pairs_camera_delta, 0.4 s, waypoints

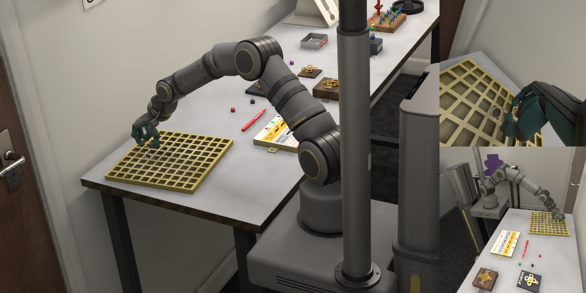R -193 2 1964, 10 86 50, -82 -21 54, 8, tips 14 25 91, 15 54 91, 5 37 62. Base. Camera 1844, -11 -86 -50

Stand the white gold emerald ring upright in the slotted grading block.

position x=-3 y=+20 z=+4 grip=+1 thumb thumb_x=+0 thumb_y=+0 thumb_z=+1 index index_x=+0 index_y=+0 index_z=+0 middle middle_x=+0 middle_y=+0 middle_z=+0 | base forward=+0 left=+0 turn_left=+0.0
